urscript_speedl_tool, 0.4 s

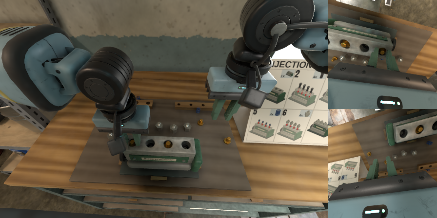R 146 264 218, 0 100 0, -100 0 4, 23. L -88 334 183, 1 100 0, -100 1 5, 23. Base. Head 3 48. Camera 473, 0 74 67, 100 0 0

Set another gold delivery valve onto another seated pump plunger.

speedl(in_tool([-0.063, 0.000, 0.043, 0.00, 0.00, 0.00]), a=5) # right
rq_move(195) # right
speedl(in_tool([-0.034, 0.019, -0.046, 0.00, 0.00, 0.00]), a=5) # left
rq_move(184) # left
set_base([0.000, 0.000, 0.000])
set_head([0.00, 0.00])
